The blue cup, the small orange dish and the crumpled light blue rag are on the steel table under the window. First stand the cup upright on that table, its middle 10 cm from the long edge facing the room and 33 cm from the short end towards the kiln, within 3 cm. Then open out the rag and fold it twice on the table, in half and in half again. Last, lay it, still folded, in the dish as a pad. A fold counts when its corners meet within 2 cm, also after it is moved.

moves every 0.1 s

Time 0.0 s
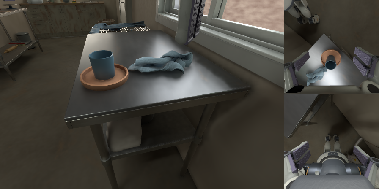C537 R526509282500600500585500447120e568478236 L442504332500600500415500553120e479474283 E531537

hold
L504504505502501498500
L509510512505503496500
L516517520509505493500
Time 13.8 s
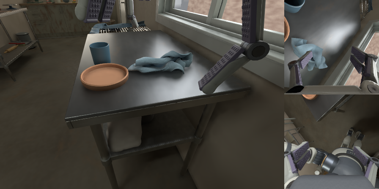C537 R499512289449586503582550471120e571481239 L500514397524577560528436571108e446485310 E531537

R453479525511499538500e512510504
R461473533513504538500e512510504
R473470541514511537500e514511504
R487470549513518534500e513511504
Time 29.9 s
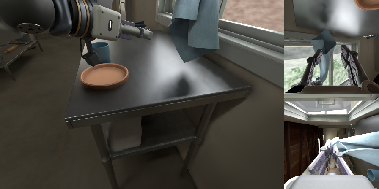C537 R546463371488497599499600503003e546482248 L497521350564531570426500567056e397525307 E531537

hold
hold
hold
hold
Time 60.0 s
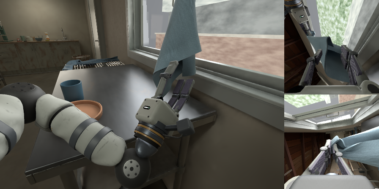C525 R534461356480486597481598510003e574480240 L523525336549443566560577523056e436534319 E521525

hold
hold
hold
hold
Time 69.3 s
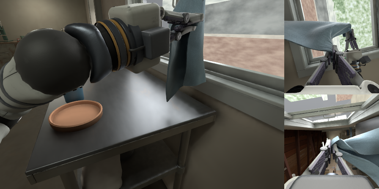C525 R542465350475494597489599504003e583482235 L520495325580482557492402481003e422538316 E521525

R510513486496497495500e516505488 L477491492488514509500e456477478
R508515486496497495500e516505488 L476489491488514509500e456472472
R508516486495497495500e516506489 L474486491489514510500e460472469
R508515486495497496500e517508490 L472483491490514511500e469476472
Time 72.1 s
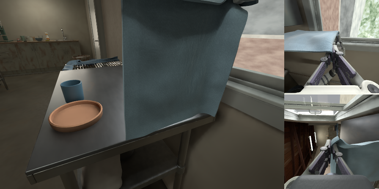C525 R551482334464514592505599487003e604497227 L498481317595521523520402505003e399520300 E521525

hold
hold
hold
hold
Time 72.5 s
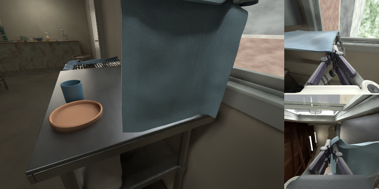C525 R551482334464514592505599487003e604497227 L498481317595521523520402505003e399520300 E521525

hold
hold
hold
hold
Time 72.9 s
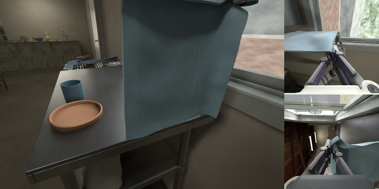C525 R551482334464514592505599487003e604497227 L498481317595521523520402505003e399520300 E521525

hold
hold
hold
hold
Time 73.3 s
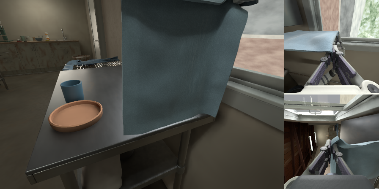C525 R551482334464514592505599487003e604497227 L498481317595521523520402505003e399520300 E521525

hold
hold
hold
hold
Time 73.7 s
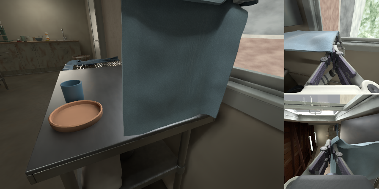C525 R551482334464514592505599487003e604497227 L498481317595521523520402505003e399520300 E521525

hold
hold
hold
R500502501 L499502500
R500513501499500499500e505509504 L499513501500501502500
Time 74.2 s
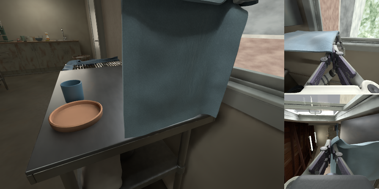C525 R551482334464514592505599487003e604497227 L498481317595520523520402505003e399520300 E521525

R500526502e508514505 L498526502499502503500
R500539504498499499500 L498539503499503505500
R499547504497499499500 L497546503498503506500
R498551504496499498500 L497550504498504507500
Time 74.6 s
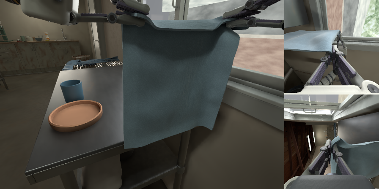C525 R550495335463516592506599485003e607502228 L497495318595525519525403505003e394526297 E521525

R497549506497499498500 L496549507498504507500
R494544513497499499500 L493544514499504507500
R490537520 L490536521499504506500
R487527527498501499500 L486525527499503505500
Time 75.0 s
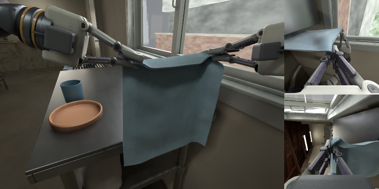C525 R548513340462520590508598482003e608508233 L495513324593533513533406505003e390532294 E521525

R485516530 L485515531499503503500
R485509531500502500500 L485508532500502502500
R485506532 L485506532500501502500
R486505532500502500500 L485504532500501502500
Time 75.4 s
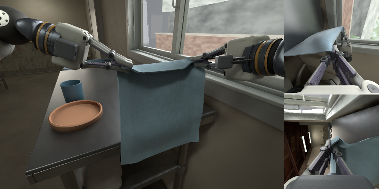C525 R542518353464521591508598480003e602509246 L489518337593536509536407504003e392534296 E521525

R486503532500502500500 L485503532
R485502532500503500500 L485503532
R485502532 L486502532
R486501531501502500500 L486501531
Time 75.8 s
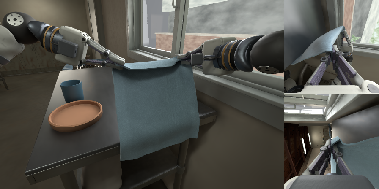C525 R536520367466522592507598480003e592509257 L483519350593537508537407504003e396534300 E521525

R487500531501502500500 L486501531
R487501531500503500500 L486502531
R487503530 L486504530
R489510526500502499500 L489510525500500501500
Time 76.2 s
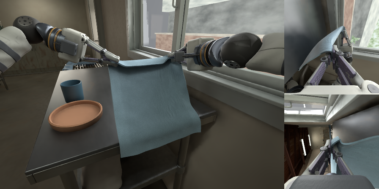C525 R530520379468522592507598480003e579509266 L478520363593537508537407503003e401533305 E521525

R492517520500502499500 L492517519
R495523512499501500500 L495524511500501501500
R497526506498501500500 L497526505
R500525502 L499526502500501500500
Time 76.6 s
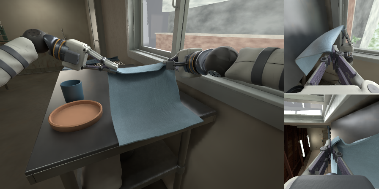C525 R528529385470523592507597478003e574515270 L476529368593537507537407503003e403536306 E521525

R500521501499500499500 L499522502500501500500
R500514501 L499514501
R500506500 L499505500500501501500
hold
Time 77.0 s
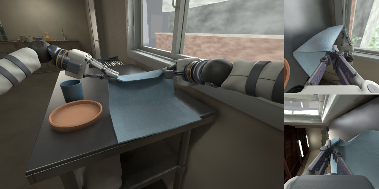C525 R528535385469524592508597478003e575518271 L475535369593537506537407503003e402538306 E521525

hold
hold
hold
hold
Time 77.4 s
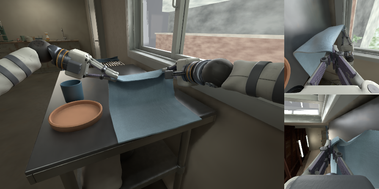C525 R528535385470524592508597477003e575518271 L475535369593537505537407502003e402538306 E521525

hold
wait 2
R505504488498497500500 L504503488500501502500
R511508476497492499500 L507507476500502504500
R514512466497489499500 L510511467500502505500
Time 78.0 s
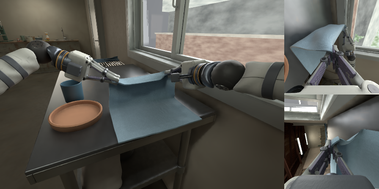C525 R531537379464526590510597476003e580517268 L477537363591540504540409502003e400538304 E521525

R514516463496487499500 L510514464500503505500e484504486
R513521463496487498500 L509518464500504505500e486505487
R515521465496489498500e500462478 L508521466500504505500
R514525466495489498500e498471483 L508524469499504504500
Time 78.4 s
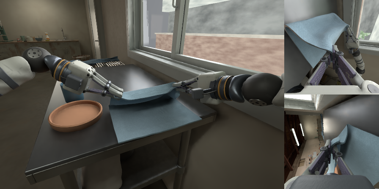C525 R536544365450530581516595475003e587507259 L481544348589546501546411499003e393540297 E521525

R513523470495490498500e500481487 L506523472499504503500
R510524474496491497500e504491490 L505522475499504503500
R508524478497493497500 L505522478
R507522480498494498500 L504521482500502502500
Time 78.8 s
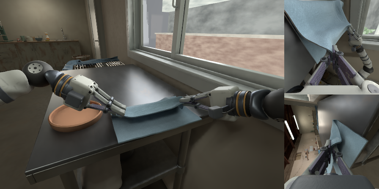C525 R540554354442535573522594473003e589503255 L484553339587549497549413498003e389541293 E521525

R507521482498494498500 L503520483500502501500
R507520484498494499500 L503519485500502501500
R506518486498495499500 L503517487500502501500
R504512491 L501511492
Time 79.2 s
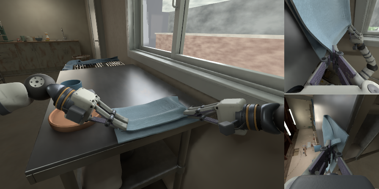C525 R542561348437537568525593472003e592504253 L485561333587549495549413497003e387542290 E521525

L500504496500501501500
hold
L499500500
hold
hold
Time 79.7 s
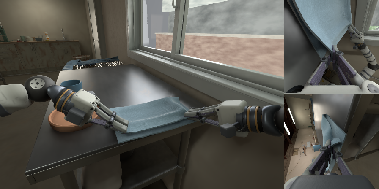C525 R542562348437538568525593472003e593505253 L485561332587550495550413496003e387542290 E521525

R501500501500504500500 L499500500
R500500500500508499500
R499500499500510499500
R493504496498509500500 L499500499
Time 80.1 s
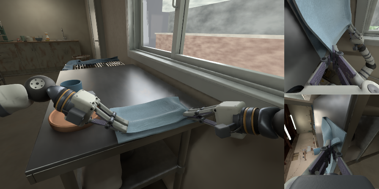C525 R541562348444538574523592470003e597508251 L485561332587550495550413496003e387542290 E521525

R495503496498509500500e535561491
R502500497499513499500
R505497499500517499500 L500499499499500501500
R504498500500519499500
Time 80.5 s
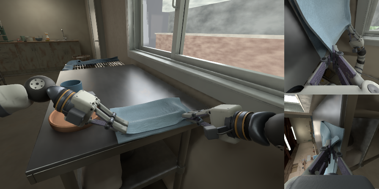C525 R541562347460541582518591463003e608531248 L485561332586550494550414497003e386542290 E521525

R501498500500517500500
R500499500500514500500 L500500499
R500500500500510499500
R501500500500506499500 L499500499
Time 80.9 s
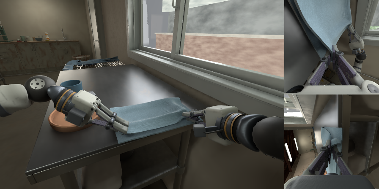C525 R541562346474541588511591461003e606536251 L486561332586550494550414497003e387542290 E521525

hold
R501501500
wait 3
R500500501499501500519 L499500500500500500517
R500499501 L500499500
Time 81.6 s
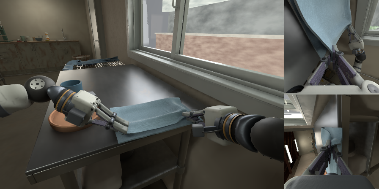C525 R541562346475541588510591461003e606537251 L486561332586550495550413497003e386542290 E521525

R500497501
R501497500 L500498500
L500499500
R499500500
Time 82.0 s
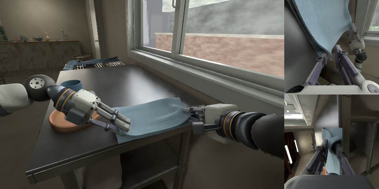C525 R541561346476541588510591460022e606536252 L486561332586550494550414497021e387542290 E521525

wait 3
R500500500
hold
hold
R506500502 L492495500
R513501504501500500500 L484491501501500500500
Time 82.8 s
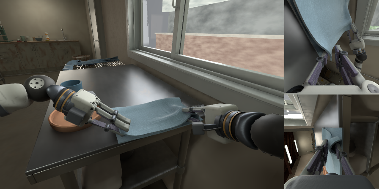C525 R541561347476541588511591460022e606536251 L485560332586550494550414497021e386541289 E521525

R516501505 L479487502
R516501504e505504494 L481485503500500502500
R516500502 L488479505500497506500
R517500499501500500500 L497475508499495511500
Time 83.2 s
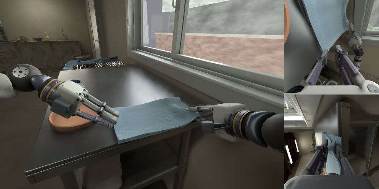C525 R548561348476541588511591461022e608536248 L477554333585553496553415497021e385539287 E521525

R517498495 L504471510499493514500
R516499492501500500500 L508471511499492516500
R512496486502500501500 L510471511500492516500
R509494478504499501500 L510473511500492516500
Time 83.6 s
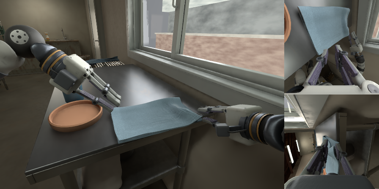C525 R554560344476538589510592463022e612536242 L479542337572570504569428504021e393535297 E521525

R507492473504498501500 L509479508500494513500
R505491472504498501500 L507485506500496509500
R503492475504498501500 L503492503500498504500
R502494479503498501500 L501497501500499501500
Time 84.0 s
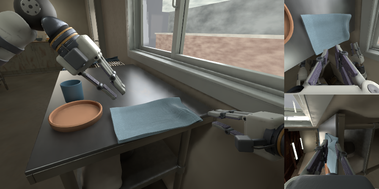C525 R556556333473533591510595469022e617537231 L482535340561579508578438509021e401529304 E521525

R501496488502499501500
hold
R500501500
hold
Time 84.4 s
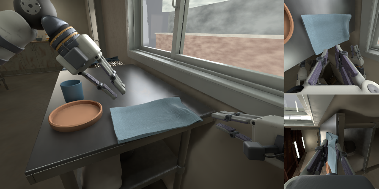C525 R557556330472531591509595471022e618538228 L482535340561579508578438509021e402529304 E521525

L500500500
L503502502499499502540e506502505
L508504505498498506540
L515508509498497511540
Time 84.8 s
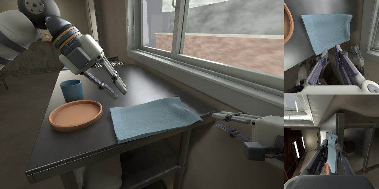C525 R557556330472531591509595471022e618538228 L483536340558581507580441511021e404529306 E521525

L521510512497496514540
L524512514496495516540
R500500500 L525513515496495518540
L526513514497494518540
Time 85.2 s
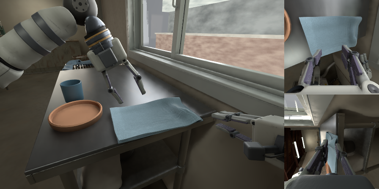C525 R557555330472531591509595471022e618538228 L492540346539592506590461519061e421523314 E521525

L527513514497494518500
L526515515497495517500e553478505
L526516516497495517500e557477500
L525522516497495516500
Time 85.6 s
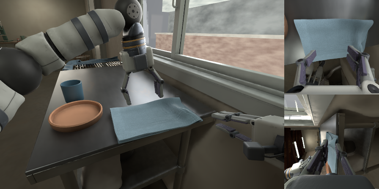C525 R557556330472531591510595471022e618538228 L503547352514599502595486527090e443515316 E521525

L523533514498495513500
L517536511499497509500
L510531507
L505524503
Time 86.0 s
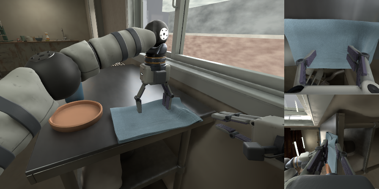C525 R557556330472531591509595471022e618538228 L511559356500600499595500531090e460519316 E521525

L502519501501499500500
L500513501
L500506501500500500500
hold
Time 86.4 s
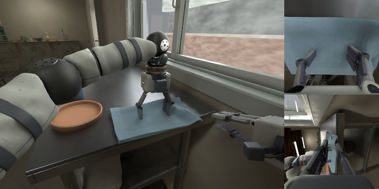C525 R557556330472531591509595471022e618538228 L511565357500600500595500532090e459521317 E521525

hold
hold
L500501501500498500500
L499502503500494500500
L499502505500488500500
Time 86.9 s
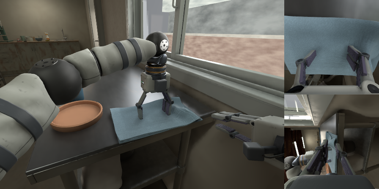C525 R557556330472531591509595471022e618538228 L511565357500600500593500537090e459521317 E521525

L498501507500484500500
L498501508500482500500
L498502508500481501500
L498502508500480501500
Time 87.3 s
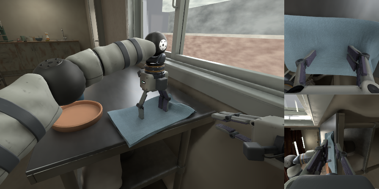C525 R557556330472531591509595471022e618538228 L510565360500600500581500559090e461521316 E521525

L498501507500480500500
L499501506500480500500
L499502505500480500500
L499502504500480501500
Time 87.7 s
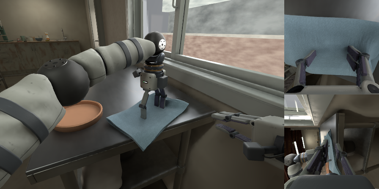C525 R557556330472531591509595471022e618538228 L510565362500600500561500579090e463521316 E521525

L499501503500480501500
L500501503500480500500
L500502503500480500500
L499501503500480500500
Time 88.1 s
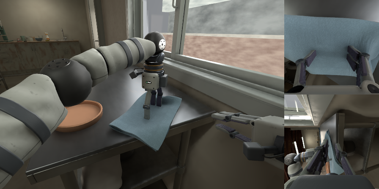C525 R557556330472531591509595471022e618538228 L510565364500600500537500593090e465521315 E521525

L499501503500480500500
L500502503500480500500
L500502503500480500500
L500501503500480500500
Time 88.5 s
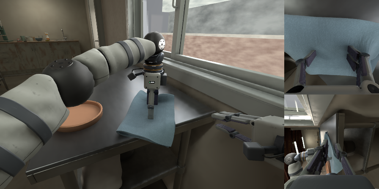C525 R557556330472531591509595471022e618538228 L510565365500600500510500599090e466521315 E521525

L500501503500480500500
L500502503500480500500
L500502503500480500500
L500501503499481500500
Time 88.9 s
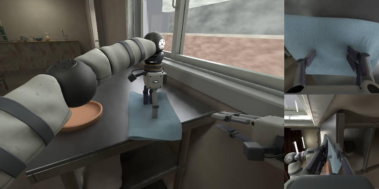C525 R557556330472531591509595471022e618538228 L510565366500600500483500598090e467521315 E521525

L500501503499481500500
L500502502500483500500
L500502502500487501500
L500502501500492500500
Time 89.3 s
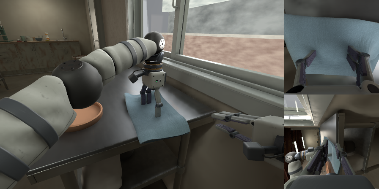C525 R557556330472531591509595471022e618538228 L510565367500600500463500593090e470522314 E521525

L500502501500496500500
hold
hold
hold
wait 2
